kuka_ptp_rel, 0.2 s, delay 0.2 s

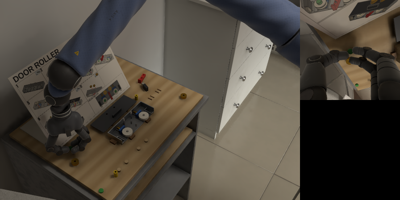R joints -40 128 3 92 -45 26 -49, 695 -721 46, 1 0 -100, -98 22 -1, 4, tips 0 -15 159, 15 15 160, -15 8 159. Torso joints 625. Base. Camera 956 56 1023, -44 -57 -69, -79 61 0

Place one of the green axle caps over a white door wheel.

PTP_REL {A1 3.79, A2 -0.94, A3 -1.86, A4 3.15, A5 -1.16, A6 -1.14, A7 0.06}
GRIP(0.0)
